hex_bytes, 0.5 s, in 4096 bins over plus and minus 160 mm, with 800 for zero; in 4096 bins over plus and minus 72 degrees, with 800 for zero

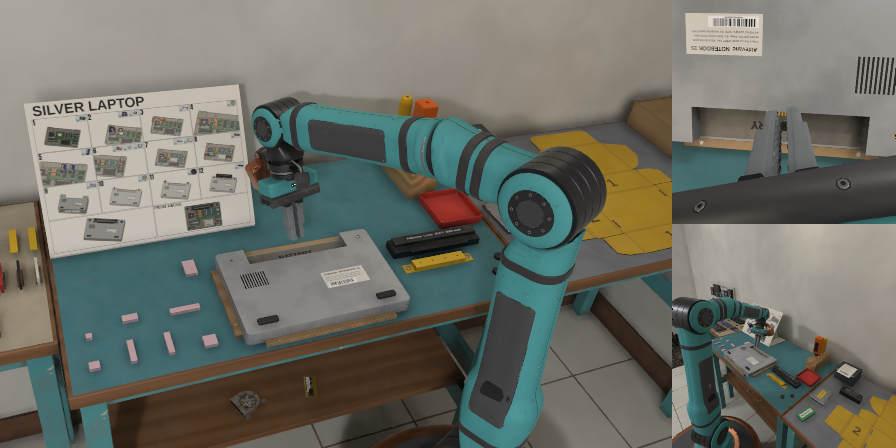R 16 904 1117, 21 94 -27, -79 0 -61, 8. Camera 994, 7 62 79, 99 -11 0

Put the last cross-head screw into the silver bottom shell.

55FCD47F4800800800FFF
